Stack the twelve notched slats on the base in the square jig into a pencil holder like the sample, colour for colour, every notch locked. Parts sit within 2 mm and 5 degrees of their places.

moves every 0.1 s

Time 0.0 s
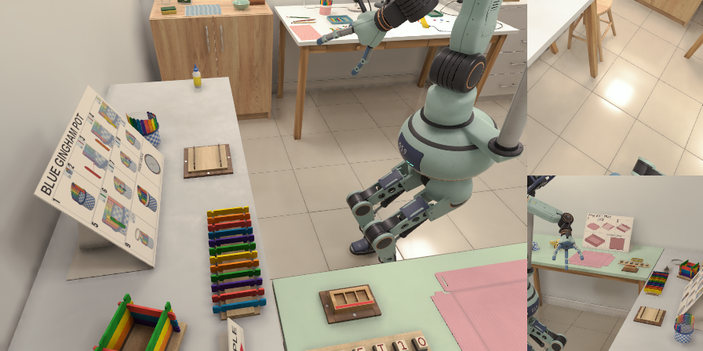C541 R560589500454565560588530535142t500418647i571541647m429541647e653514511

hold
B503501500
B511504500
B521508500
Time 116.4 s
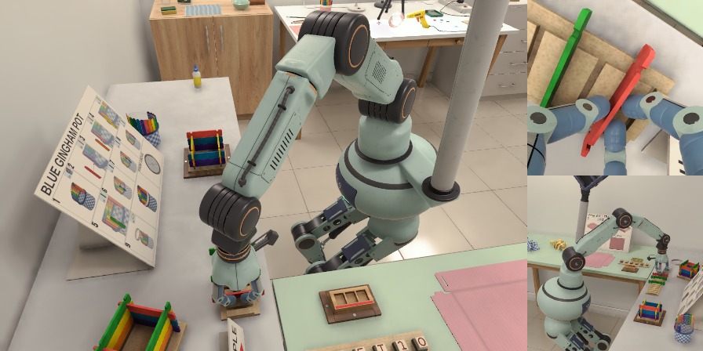C541 R490658339500600500518500402010t500488647i512507647m489507647e533552401

Rt500505500i496497500m504497500
Rt500500499i496497500m500499500
Ri496497500
Rt500500499i495496499
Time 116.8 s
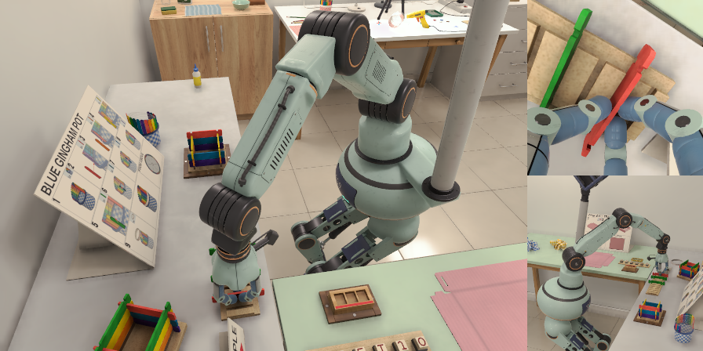C541 R490658339500600500518500402006t500488647i508505647m490506647e533552401

Rt500508497i494496496m508495496
Rt500519491i482489486m521488486
Rt500528482i472483474m531482474
R500494500t500529479i470481470m531481470
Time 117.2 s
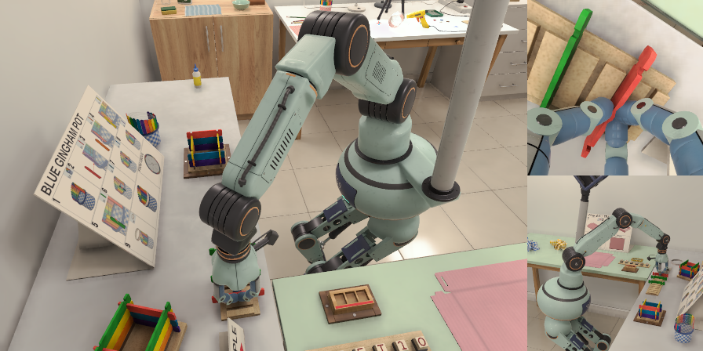C541 R490658339500600500518500402000t500490646i505505645m494505645e533552401

R500484500t500528480i470481470m530481471
R500474501499500501500t500527481
R499465503497500502500
R498461510493499505500
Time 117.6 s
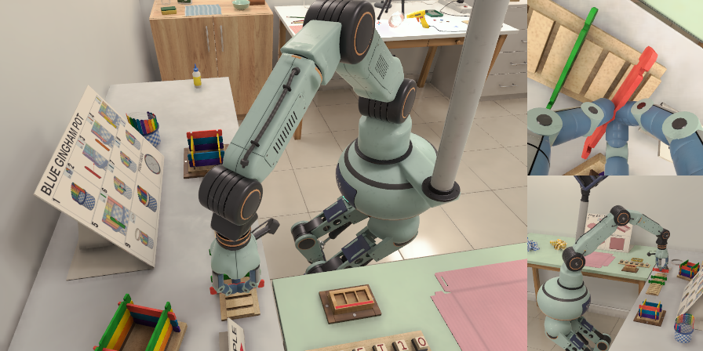C541 R490647339498600498518498402000t500491646i505505645m495505645e535546405

R496464519489499508500
R494469526487499510500
R492475530486500511500
R492481531486500512500
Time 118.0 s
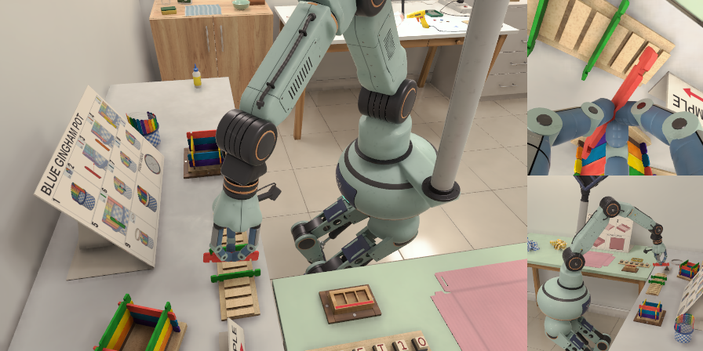C541 R487633349484597479520483404000t500491646i505505645m495505645e544531422

R492484533487500513500
R491487535489501513500
R489490538490502514500
R487493540492502515500
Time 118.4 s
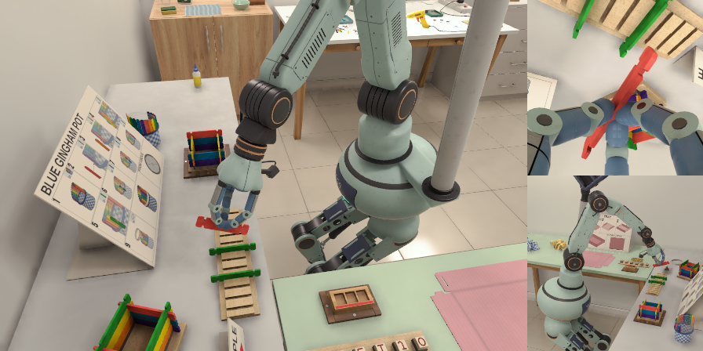C541 R482627364465586463524470408000t500491646i505505645m495505645e553522437

R485495543494502515500
R482497546498503513500
R480498549502503510500
R478499551506503508500
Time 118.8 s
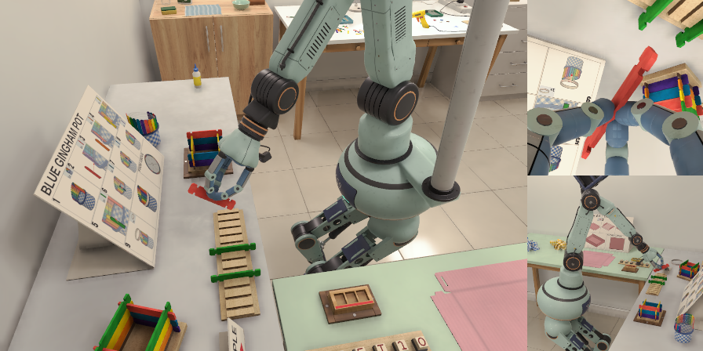C541 R475626383448576461527471408000t500491646i505505645m495505645e558518445

R478500552508504506500
R478499551509504505500
R479499552510504503500
R480499552511504500500
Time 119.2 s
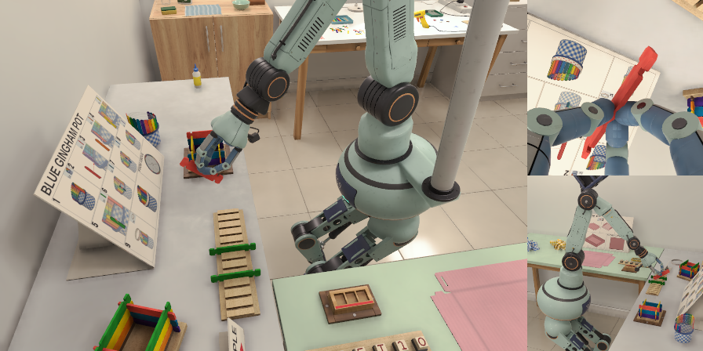C541 R466626405441576472524484404000t500491646i505505645m495505645e560518448

R481499552512504496500
R483500549512503490500
R485501545510502486500
R488503538509501484500
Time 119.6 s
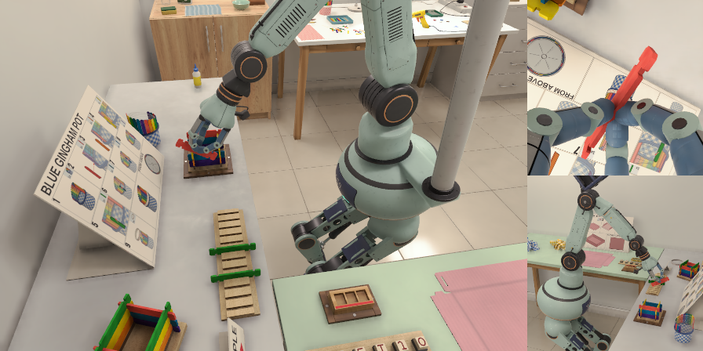C541 R459626425450585487520497402000t500491646i505505645m495505645e557518449

R490504533508501483500
R491505529507502482500
R492506526506501481500
R495508523504500482500
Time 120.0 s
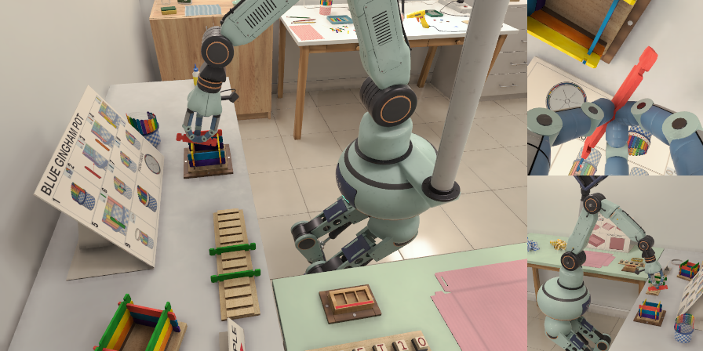C541 R456629439474596497519502402000t500491646i505505645m495505645e546523449

R500509520503500483500
R503510516502501486500
R504512512502501488500
R503515508501500491500
